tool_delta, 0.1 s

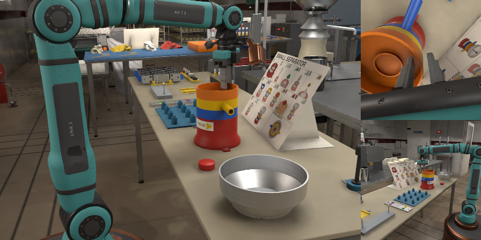R 153 262 1237, 0 100 0, 58 0 81, 24. Camera 445, -1 30 95, 100 3 0

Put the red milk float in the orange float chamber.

R499499484500500500500
